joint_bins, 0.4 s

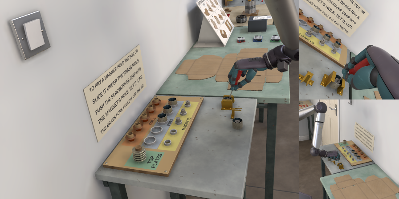R joints 20 70 -30 115 -43 -84 21, 468 -216 70, 45 4 -89, 89 9 45, 0, tips 15 44 123, 23 53 126, 5 48 122, -10 43 56, -22 41 51. Torso joints 787. Base. Camera 242 773 554, 46 -77 -44, -88 -44 -15

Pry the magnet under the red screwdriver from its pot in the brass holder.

122 118 123 131 123 141 137 0 128 128 128 128 128 128 128 128 128 128 128 128 128 128 128 128 128 128 128
